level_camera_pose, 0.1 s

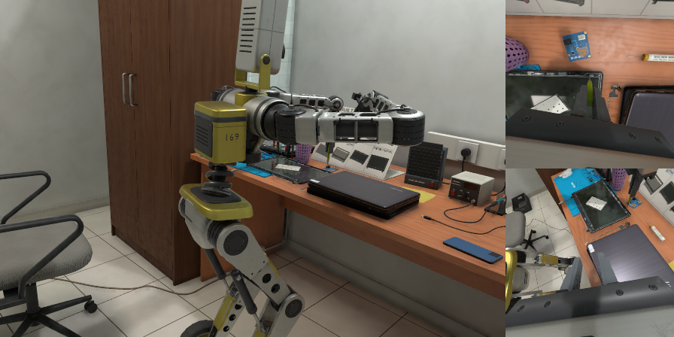R 324 322 1482, -35 71 61, 87 0 49, 30. L 360 458 1843, -2 100 2, 50 3 -86, 10. Base. Camera 1320, 1 29 96, 100 -4 0
R581581621465571561587500549030 L590614711498600502550503414010 B500500500

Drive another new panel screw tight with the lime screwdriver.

R581581620 L590613711498600502587502451000
